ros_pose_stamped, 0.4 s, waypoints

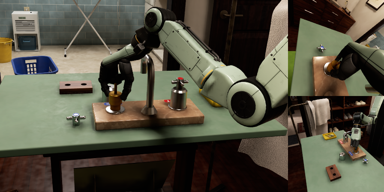R 697 91 890, -1 0 -100, 87 48 0, 19, tips 19 31 149, 20 87 150, 8 53 89, -13 49 79. Base. Camera -119 558 1278, 76 -53 -39, -56 -83 4
pose: {position: {x: 0.6970, y: 0.0911, z: 0.8903}, orientation: {x: -0.508, y: -0.862, z: 0.000, w: 0.004}}
gripper: {position: 0.0192}
thumb: {thumb_x: 0.0193, thumb_y: 0.0314, thumb_z: 0.1485}
index: {index_x: 0.0199, index_y: 0.0866, index_z: 0.1495}
middle: {middle_x: 0.0083, middle_y: 0.0528, middle_z: 0.0887}
ring: {ring_x: -0.0132, ring_y: 0.0486, ring_z: 0.0788}
base: {forward: 0.0000, left: 0.0000, turn_left: 0.000}

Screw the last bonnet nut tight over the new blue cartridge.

pose: {position: {x: 0.6971, y: 0.0925, z: 0.8909}, orientation: {x: -0.730, y: -0.684, z: 0.002, w: 0.000}}
gripper: {position: 0.0021}
thumb: {thumb_x: 0.0219, thumb_y: 0.0600, thumb_z: 0.1394}
index: {index_x: 0.0234, index_y: 0.0604, index_z: 0.1425}
middle: {middle_x: 0.0083, middle_y: 0.0521, middle_z: 0.0818}
ring: {ring_x: -0.0132, ring_y: 0.0486, ring_z: 0.0728}
